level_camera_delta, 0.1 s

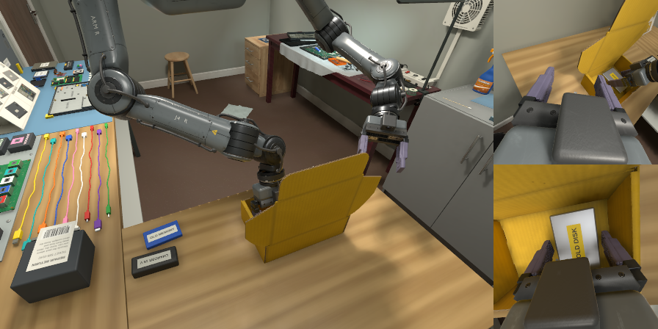R 83 564 429, 16 91 -39, -92 0 -39, 94. L 331 408 500, -29 40 -87, -95 -1 31, 80. Base. Camera 1437, 0 64 77, 100 0 0

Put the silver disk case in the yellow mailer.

R499501500500500500500 L500500500 B500500500
